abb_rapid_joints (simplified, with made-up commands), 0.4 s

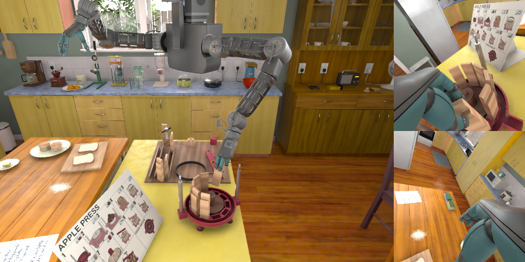R joints 92 43 -63 97 -115 94 -133, 602 -198 1525, 0 0 -100, 100 0 0, 96, tips 15 -12 123, 21 106 124, 4 106 125, -13 107 122. L joints 10 96 -64 110 -3 -21 121, 366 513 1065, 6 -16 -98, -92 -40 1, 13, tips 15 -31 125, 25 -58 126, 6 -60 125, -10 -43 56. Torso joints 739. Base. Camera 1124 1054 1692, -67 -60 -44, -67 74 0
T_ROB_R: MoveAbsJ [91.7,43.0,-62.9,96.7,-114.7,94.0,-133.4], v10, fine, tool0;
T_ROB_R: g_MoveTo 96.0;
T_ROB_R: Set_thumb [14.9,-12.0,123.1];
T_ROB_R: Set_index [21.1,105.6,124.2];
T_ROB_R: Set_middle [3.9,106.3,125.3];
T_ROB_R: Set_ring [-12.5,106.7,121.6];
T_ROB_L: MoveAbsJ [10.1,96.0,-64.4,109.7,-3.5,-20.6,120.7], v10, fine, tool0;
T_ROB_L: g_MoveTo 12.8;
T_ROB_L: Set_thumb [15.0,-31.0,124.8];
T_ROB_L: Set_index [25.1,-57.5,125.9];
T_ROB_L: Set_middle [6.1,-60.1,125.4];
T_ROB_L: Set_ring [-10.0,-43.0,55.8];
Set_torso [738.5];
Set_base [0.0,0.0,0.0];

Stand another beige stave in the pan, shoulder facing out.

T_ROB_L: MoveAbsJ [9.7,94.1,-62.0,106.9,2.1,-19.8,114.6], v50, fine, tool0;
T_ROB_L: g_MoveTo 0.4;
T_ROB_L: Set_thumb [18.3,-47.1,119.8];
T_ROB_L: Set_index [22.4,-46.7,121.9];
T_ROB_L: Set_middle [6.2,-54.2,122.4];
T_ROB_L: Set_ring [-9.9,-43.0,55.8];
